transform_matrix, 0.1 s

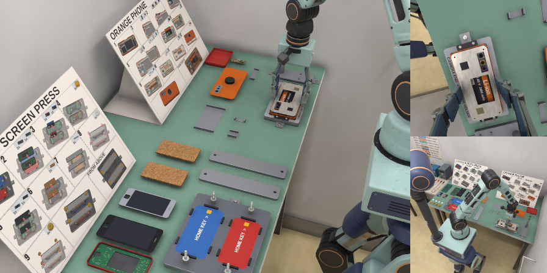R 353 -293 41, 0 0 -100, 100 0 0, 73. Base. Camera 177 984 933, 25 -72 -64, -94 -34 2
matrix: -0.003 1.000 0.001 0.353 1.000 0.003 -0.005 -0.293 -0.005 0.001 -1.000 0.041; gripper: 0.073
base: 0.000 0.000 0.000

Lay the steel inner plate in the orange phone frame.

matrix: -0.007 1.000 0.001 0.354 1.000 0.007 -0.005 -0.293 -0.005 0.001 -1.000 0.041; gripper: 0.069
